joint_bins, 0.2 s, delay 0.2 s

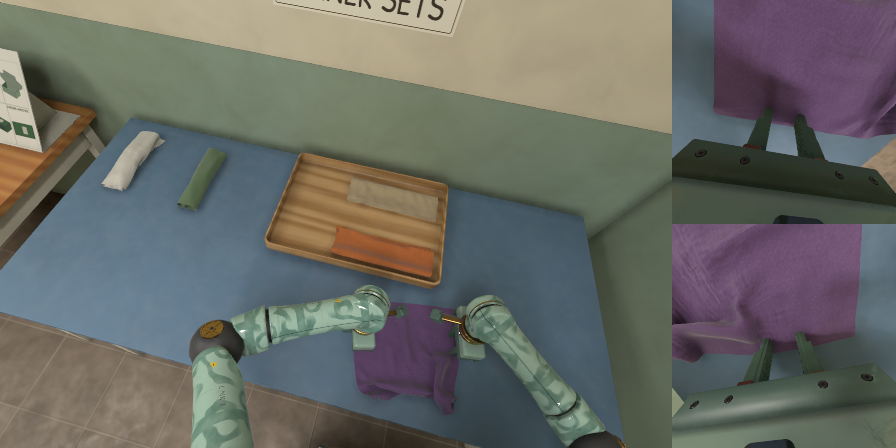R joints 51 16 -53 91 91 -132 5, 482 -89 13, 0 0 -100, 99 12 0, 33. L joints 65 36 -77 105 95 -107 23, 446 149 14, 1 -1 -100, -97 -23 -1, 31. Torso joints 288. Base. Camera 215 200 874, 53 8 -85, 22 -97 5

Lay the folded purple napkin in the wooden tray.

129 128 127 128 129 127 129 68 128 128 128 128 127 129 127 64 128 128 128 128
